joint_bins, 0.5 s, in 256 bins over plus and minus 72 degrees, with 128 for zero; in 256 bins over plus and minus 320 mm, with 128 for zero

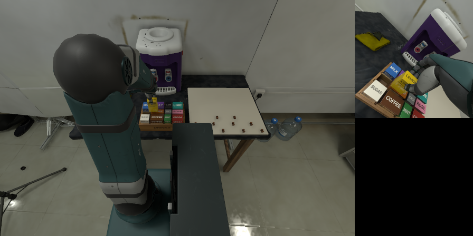R joints 90 10 127 6 0, 76 -477 958, -1 0 -100, 1 -100 0, 26, tips 15 26 124, 24 67 125, 6 67 125. Torso joints 588. Base. Head -90 52. Camera -59 98 1533, 0 -61 -79, -100 0 0

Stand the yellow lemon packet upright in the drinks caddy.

128 128 128 128 128 31 128 128 128 128 129 128 128 129 128 128 149 128 128 128 128
